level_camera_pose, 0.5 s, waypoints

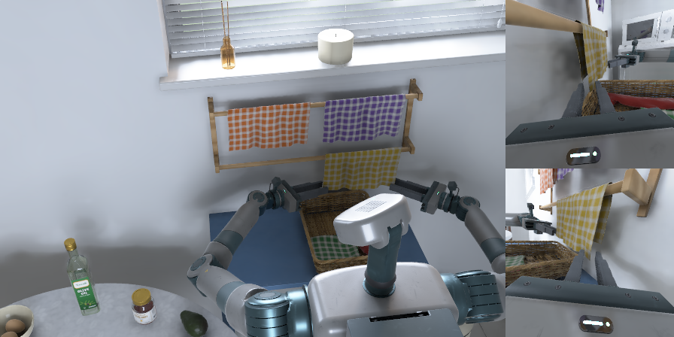R 453 1242 1598, -84 -4 54, 54 0 84, 27. L 188 1227 1577, 90 10 42, 43 0 -90, 29. Base. Camera 1364, -3 58 81, 100 5 0
R613811650416496554554500584027 L547807644590510542543500410029 B500500500

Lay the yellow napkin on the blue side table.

R611810651416496554554500584027 L550807646590510543543500410029
